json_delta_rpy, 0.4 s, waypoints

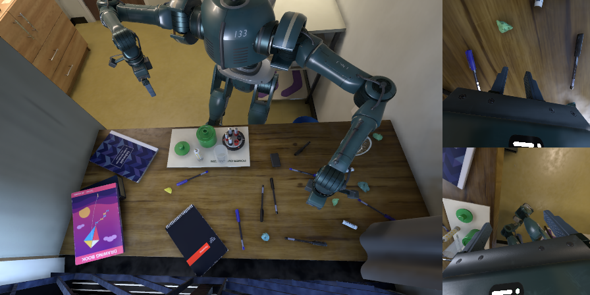R 315 -282 202, 1 0 -100, -65 -76 -1, 110. L 456 500 55, 0 11 -99, 99 -11 -1, 35. Base. Camera 720 321 839, -36 -26 -90, -43 90 -9

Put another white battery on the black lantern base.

{"right": {"position": {"x": 0.2, "y": 0.3, "z": 0.2}, "rotation": {"roll": 0.1, "pitch": 0.0, "yaw": 0.1}}, "left": {"position": {"x": 28.4, "y": 119.7, "z": -19.3}, "rotation": {"roll": 22.2, "pitch": -2.6, "yaw": 2.8}}}
